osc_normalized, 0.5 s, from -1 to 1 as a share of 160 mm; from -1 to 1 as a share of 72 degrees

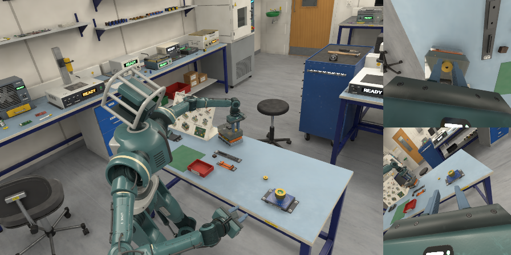R 495 -197 1013, 48 82 -31, 76 -56 -32, 36. L 411 642 899, -1 0 -100, -81 -58 1, 24. Base. Camera 562 -984 1883, -24 84 -50, 97 21 -12

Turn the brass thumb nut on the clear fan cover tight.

[0.000, 0.000, 0.000, 0.000, 0.000, 0.000, 0.34, -0.003, -0.002, -0.001, 0.000, 0.001, -0.588, 0.65, 0.000, 0.000, 0.000]
